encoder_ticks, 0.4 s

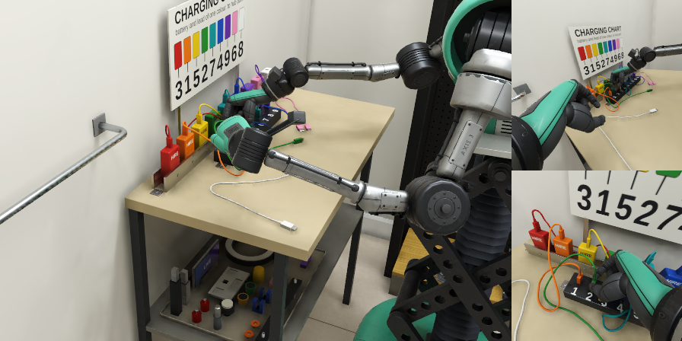R joints 41 8 -46 72 20 -44 52, 604 62 57, 9 48 -87, 99 0 11, 1, tips 16 37 123, 16 60 125, 7 45 63, -10 42 57, -21 41 52. L joints 7 29 22 96 90 -82 -36, 455 304 163, 7 -62 -78, -79 45 -42, 8, tips 15 -31 125, 15 -64 125, 6 -44 74, -10 -40 66, -21 -39 60. Torso joints 310. Base. Camera 13 1311 744, 33 -80 -50, -91 -40 4
2510,2140,1523,2863,2276,1544,2640,1,16,37,123,16,60,125,7,45,63,-10,42,57,-21,41,52,2124,2379,2303,3139,3076,1117,1636,8,15,-31,125,15,-64,125,6,-44,74,-10,-40,66,-21,-39,60,310,0,0,2048

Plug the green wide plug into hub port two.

2505,2136,1520,2845,2272,1556,2640,0,22,79,98,26,17,97,7,45,62,-10,44,56,-21,42,51,2128,2380,2301,3134,3076,1117,1636,8,15,-31,125,15,-63,126,6,-44,74,-10,-40,66,-21,-39,60,309,0,0,2048
